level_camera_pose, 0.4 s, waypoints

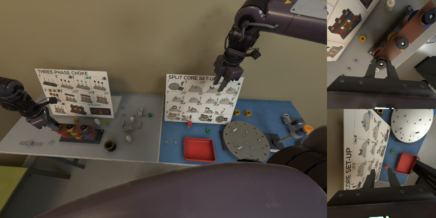R 249 391 400, 0 100 0, 24 0 -97, 33. L -569 576 294, 0 100 0, 56 0 -83, 27. Base. Camera 705, 0 82 57, 100 0 0
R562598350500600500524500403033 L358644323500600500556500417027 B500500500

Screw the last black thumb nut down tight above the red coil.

L358644323500600500522500403042
